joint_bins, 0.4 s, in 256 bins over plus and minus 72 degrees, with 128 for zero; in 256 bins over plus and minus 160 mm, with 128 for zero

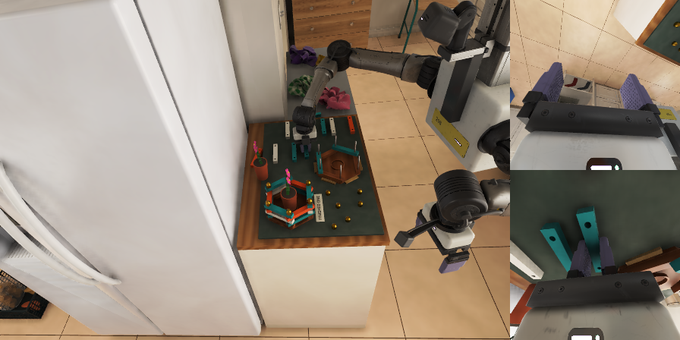R joints 97 44 -113 97 -87 71 -31, 547 -253 29, 0 0 -100, -99 13 0, 18. L joints -12 122 23 96 122 -94 18, 429 475 347, 0 0 -100, 0 -100 0, 94. Torso joints 527. Base. Camera 778 807 1036, 1 -70 -71, -98 15 -15

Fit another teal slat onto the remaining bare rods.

130 128 129 129 129 130 128 27 128 128 128 128 128 128 128 255 128 128 128 128
